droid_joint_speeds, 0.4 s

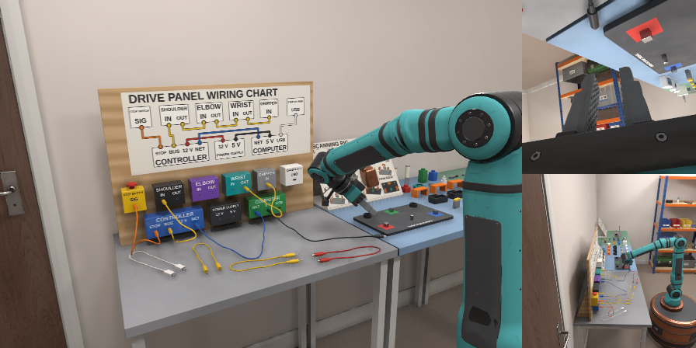R joints -13 1 113 -42 89 123, 592 -27 99, -13 -71 -69, 98 -18 0, 22. Camera -416 562 517, 95 -20 -24, -22 -98 -4

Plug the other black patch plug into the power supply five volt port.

[0.04, 0.07, 0.11, 0.02, -0.08, 0.18, 0.80]
